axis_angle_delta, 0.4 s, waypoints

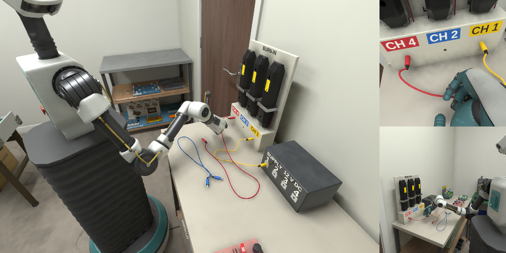R 524 -337 66, 37 49 -79, 57 -79 -23, 13, tips 17 27 107, 18 67 108, 6 44 74, -10 40 66, -21 39 60. Base. Camera -114 -837 660, 54 60 -59, 72 -69 -3

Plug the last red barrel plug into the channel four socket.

position: -4.2 -0.6 -1.6; rotation: -0.29 -0.16 0.94 26.6; gripper: 1.3; thumb: 0.0 -0.1 0.0; index: 0.0 0.1 0.0; middle: 0.0 0.0 0.0; ring: 0.0 0.0 0.0; little: 0.0 0.0 0.0
base: 0.0 0.0 0.0
